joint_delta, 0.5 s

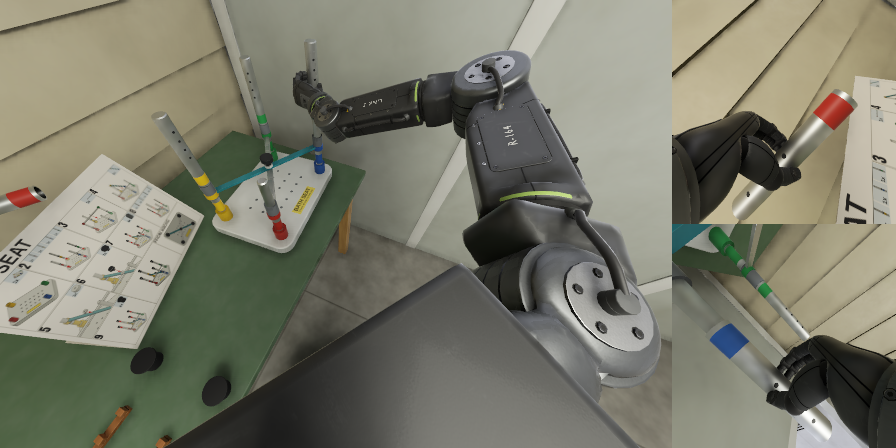R joints 100 44 -123 86 -17 -47 31, 735 -306 353, 76 -64 6, 65 76 -5, 24, tips 13 20 104, 18 56 105, 4 56 105, -11 54 102, -23 52 92. L joints 64 69 -61 97 24 -47 50, 647 426 330, 50 27 -82, -85 -4 -53, 24, tips 12 -20 105, 17 -57 105, 4 -56 106, -11 -56 101, -23 -53 92. Torso joints 652. Base. Camera 117 -34 650, 49 -28 -82, -49 -87 0

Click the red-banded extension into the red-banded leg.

R423477501455427477566485t502538482i499477491m501485494r500497499l500498500 L500500500501500500500485t499472490i500515495m500509497r501505498l500500500 B500500500
